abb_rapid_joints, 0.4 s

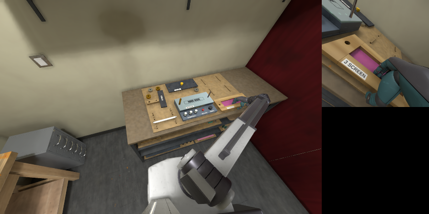R joints 56 81 295 36 -69 -77, 579 -600 858, -1 0 -100, 98 20 -1, 52, tips 15 14 122, 21 81 123, 4 81 122, -12 82 120, -27 83 106. Torso joints 686. Base. Camera 27 162 1658, 60 -6 -80, -9 -100 0
MoveAbsJ [56.2,80.6,294.9,35.8,-69.2,-77.1], vmax, fine, tool0;
g_MoveTo 51.6;
Set_thumb [14.9,14.4,121.8];
Set_index [21.0,81.2,122.6];
Set_middle [3.7,80.9,122.5];
Set_ring [-12.2,82.1,119.8];
Set_little [-27.4,83.4,106.0];
Set_torso [686.4];
Set_base [0.0,0.0,0.0];

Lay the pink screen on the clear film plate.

MoveAbsJ [56.1,80.6,295.0,35.7,-69.2,-77.0], vmax, fine, tool0;
g_MoveTo 26.3;
Set_thumb [15.0,25.1,121.9];
Set_index [21.0,66.6,122.6];
Set_middle [3.7,66.1,122.5];
Set_ring [-12.2,66.9,119.9];
Set_little [-27.5,69.3,107.8];
Set_base [0.0,0.1,0.0];
